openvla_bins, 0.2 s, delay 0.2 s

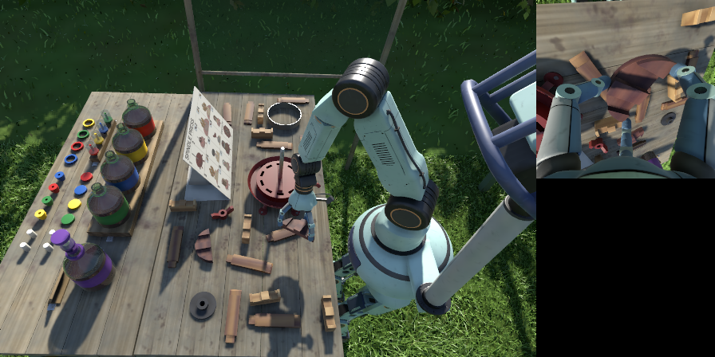R 116 161 1174, 0 83 55, -59 45 -67, 102, tips 0 -32 148, 61 38 147, -61 38 147. Base. Camera 1165, 3 -61 -79

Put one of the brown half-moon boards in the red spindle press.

134 98 151 126 164 174 155 128 128 128 128 128 128 128 128 128 128 128 128
